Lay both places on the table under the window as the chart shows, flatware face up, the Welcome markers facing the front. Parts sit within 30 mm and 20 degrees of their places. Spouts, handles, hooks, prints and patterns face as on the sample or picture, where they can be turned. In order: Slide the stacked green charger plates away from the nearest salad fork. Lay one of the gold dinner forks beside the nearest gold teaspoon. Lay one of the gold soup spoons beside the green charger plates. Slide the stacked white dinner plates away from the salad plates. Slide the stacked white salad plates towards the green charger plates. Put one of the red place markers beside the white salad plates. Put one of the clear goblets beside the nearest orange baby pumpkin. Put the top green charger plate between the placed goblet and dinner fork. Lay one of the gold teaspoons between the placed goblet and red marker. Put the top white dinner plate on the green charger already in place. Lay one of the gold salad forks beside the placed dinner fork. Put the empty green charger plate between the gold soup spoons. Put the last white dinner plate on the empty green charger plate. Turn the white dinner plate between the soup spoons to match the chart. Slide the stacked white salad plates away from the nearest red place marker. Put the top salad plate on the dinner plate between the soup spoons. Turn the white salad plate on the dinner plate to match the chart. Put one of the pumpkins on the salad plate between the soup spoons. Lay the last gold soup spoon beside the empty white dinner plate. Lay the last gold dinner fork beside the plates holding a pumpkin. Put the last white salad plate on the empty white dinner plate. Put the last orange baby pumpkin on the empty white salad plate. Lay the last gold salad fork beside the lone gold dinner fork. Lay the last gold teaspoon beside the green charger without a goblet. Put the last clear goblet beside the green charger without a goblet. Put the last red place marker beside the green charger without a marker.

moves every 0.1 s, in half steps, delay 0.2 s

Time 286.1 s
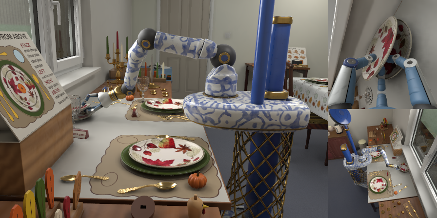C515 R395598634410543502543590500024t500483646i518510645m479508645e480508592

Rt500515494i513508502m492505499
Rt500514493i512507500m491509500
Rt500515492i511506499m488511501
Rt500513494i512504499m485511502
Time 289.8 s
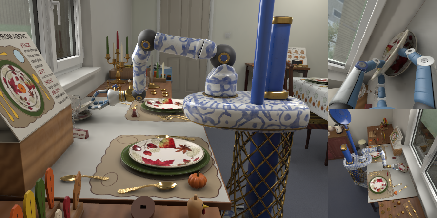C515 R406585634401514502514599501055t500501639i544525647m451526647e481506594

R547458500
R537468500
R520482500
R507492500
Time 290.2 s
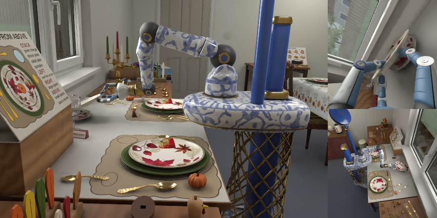C515 R418576634401511502511599501057t500503637i544526647m451526647e483498593

hold
hold
R500474497499498504500e508480503
R499448494e516460499
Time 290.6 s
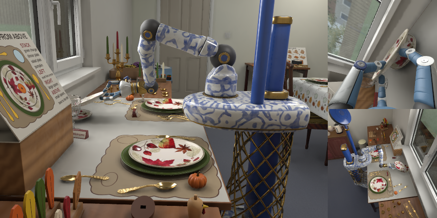C515 R419575634401511502511599501057t500503637i544526647m451526647e483498593

R498420489499496504500e525436486
R495404479500492503500e535422479
R492392470500488503500
R491390464500486503500
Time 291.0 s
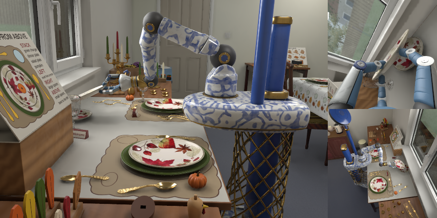C515 R418561631401510499510599501057t500502638i544526647m451526647e488486590

R492392457500484503500
R491396451500482503500
R491400444498480503500
R491404437498476503500
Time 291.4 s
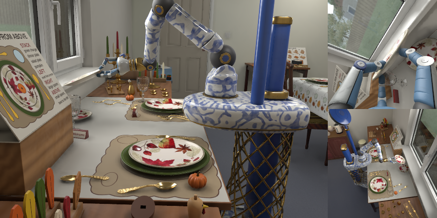C515 R417539622401510488510599503057t500502638i544526647m451526647e499469584

R493408428500472503500
R496416423500472503500
R500422418500470503500
R503428414498466503500
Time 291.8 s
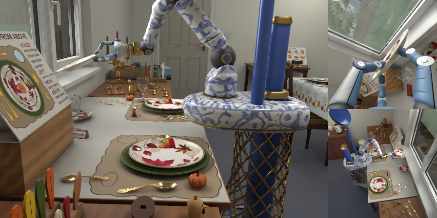C515 R415518605406510468509599504057t500502638i544526647m451526647e512458581

R508438407498464503500
R513448403499462502500
R519458402499460502500
R523468403498460503500
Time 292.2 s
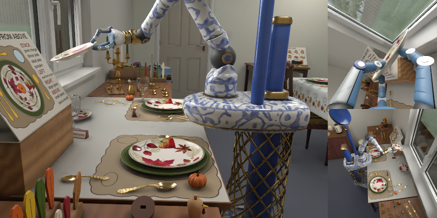C515 R417508588415510448508599507057t500502637i544526647m451526647e520452579

R529480405498460503500
R535490407499460502500
R540500410499460502500
R544510416498460503500
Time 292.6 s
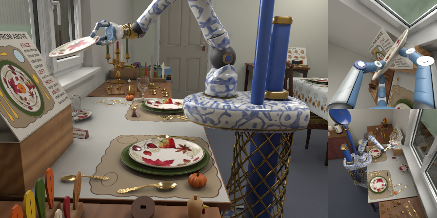C515 R423503567433510426506599509057t500502638i544526647m451526647e522451578

R546520420496458502500
R549526425497458500500
R553534430497460500500
R558540433499460502500
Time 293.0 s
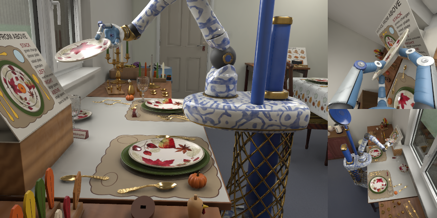C515 R435508548460510409502599510057t500502638i544526647m451526647e519453576

R560548437497460500500e462528478
R561556443497460500500
R563564450497460500500
R566568454497460500500e456536496
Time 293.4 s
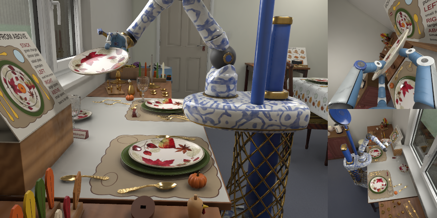C515 R446517536484511402500599511057t500502638i544526647m451526647e512458572

R565574461497460500500e454538509
R566580466498460499500e452540522
R567584472498460499500e449546530
R566588476498460499500e448554524
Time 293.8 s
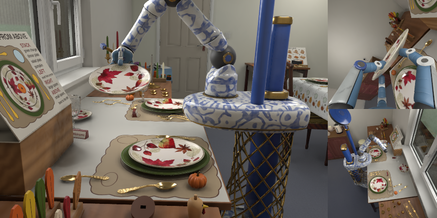C515 R461532527512511401497599510057t500502638i544526647m451526647e504465573

R564590482498462499500e448562521
R562594486498462499500e447568511
R559596491497464500500e449574513
R556598494499466502500e452578505
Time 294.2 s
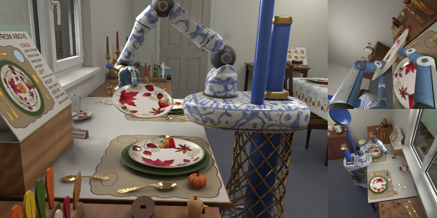C515 R476554523542510410494599509057t500502638i544526647m451526647e493477577

R548596498500468500500e457580508
R542594500502472501500e462580502
R529590501503482502500
R517584500505490504500
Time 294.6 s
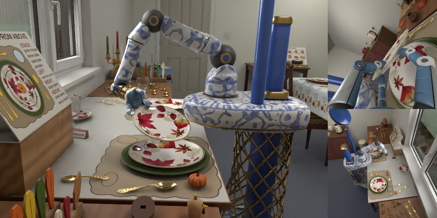C515 R486575523561512421491599508057t500502638i544526647m451526647e484493578

R507570500508496506500
R502558501513500509500
R502540501516502512500
R500526500517502514500
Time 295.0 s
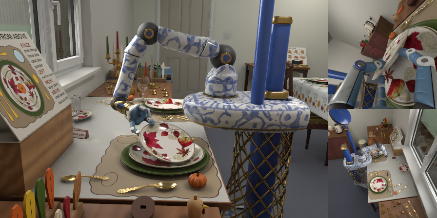C515 R487589523562521424485598515057t500504636i544525647m451525647e481502575

R501518498517500514500
R501518498518500513500t500506496
R501516498515500511500t500504496
R501512498512500511500
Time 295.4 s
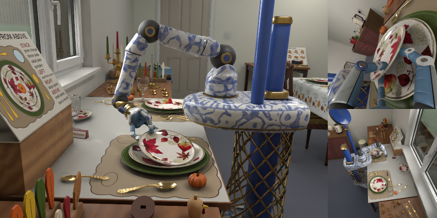C515 R487594523559536427476593527057t500507635i544522647m451523647e483498572

R501510498512500511500t500504496
R503510500513500509500i497496500
R502512497513500509500
R502512497511500508500
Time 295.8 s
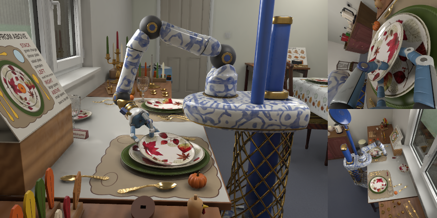C515 R487597523556545430470589534057t500507634i544521647m451522647e484494569

R501514498510500507500
R502514501506500505500
hold
R500502500
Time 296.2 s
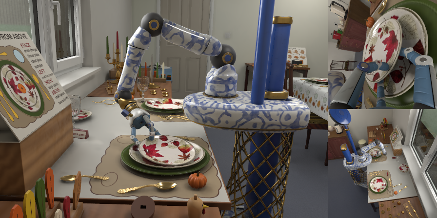C515 R488600522553552434466585540057t500509633i543520647m451521647e486493567

hold
hold
R500502500t500501499i499498500m501497500
R500504500t500501500i500499500m500499500
R500504500t500499500i501500500m499500500
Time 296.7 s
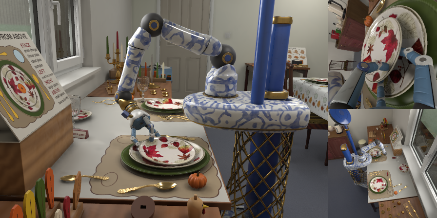C515 R488601522553553434466585540057t500509633i543520647m451521647e485493567

R502500501i501501500m499501500
R496490505t500497500i502501500m498501500
R492478511t500497499i503501500m497501500
R488472516t500490504i505503500m496504500
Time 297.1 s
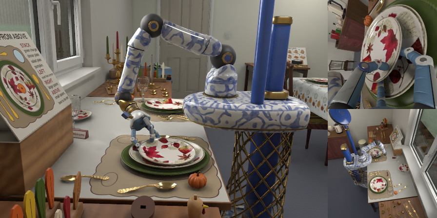C515 R487601523553553434466585540059t500507633i544522647m450523647e485493567

R489472515t500477509i509508499m491509499
R490478510t500467511i512510499m487513499
R491484509t500459509i513510499m487512499
R493490510t500465505i514509500m488509500
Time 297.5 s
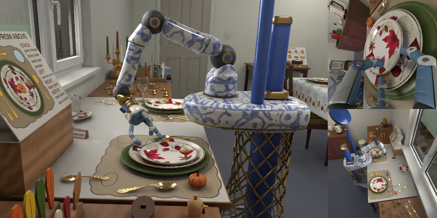C515 R485595525553553434466585540080t500484641i553529647m441532647e487489569

R493492510t500468501i514509500
R487490518502500501500t500473500
R480484525503500502500t500478500
R480478525506500505500t500486500e511480498
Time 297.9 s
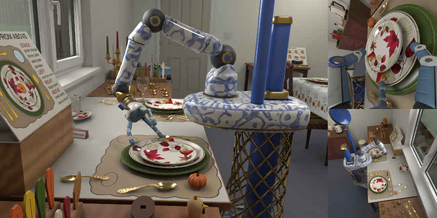C515 R483593528553553434465585540133t500441647i571540647m428541646e487488570

R483478520510500507500
R491486513
hold
hold
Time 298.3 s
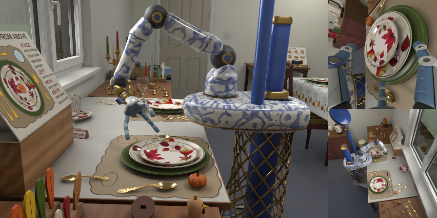C515 R480589532551558437462581544142t500427647i571541647m428541647e490484569

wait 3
Ri498499500
Ri497499500
Ri496498500
Ri497498500
Ri497498500m501499500
Ri497498500m503499500
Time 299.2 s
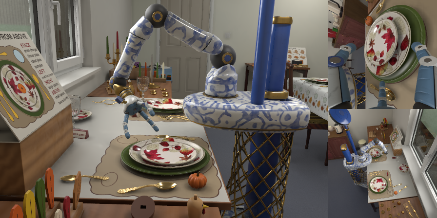C515 R480589532551558437463581544138t500427647i566538647m429540647e489484570

Ri497498500m503498500
Rm503498500
Rm503498500
Rm504498500
hold
R501494498502500501500t500493500i506504500m496502500
R505480494505504504500t500491500i508505500m493504500
R511470488510508507500
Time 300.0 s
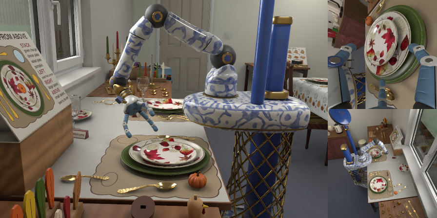C515 R480589532551559437462581545139t500423647i567538647m433539647e490483569

R520474480516514512500
R524484473523520516500
R527492470524522518500
R529498469526522516500
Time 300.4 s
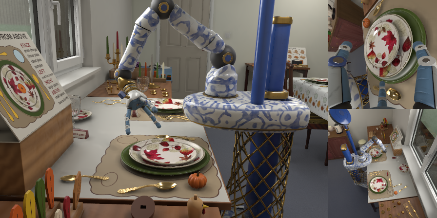C515 R483585528540569439461573557142t500418647i571541647m429541647e499472566

R528502471528522515500
R528504468529522514500
R528506468528522513500
R528508468529522511500
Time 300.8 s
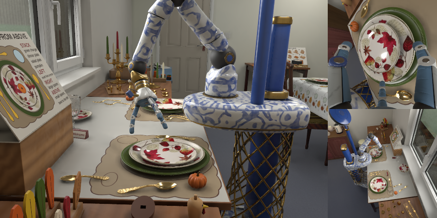C515 R488585522522583449465556575142t500418647i571541647m429541647e511462560

R527508470530522509500
R528510468530522509500
R528512468531522508500
R526512467531522508500
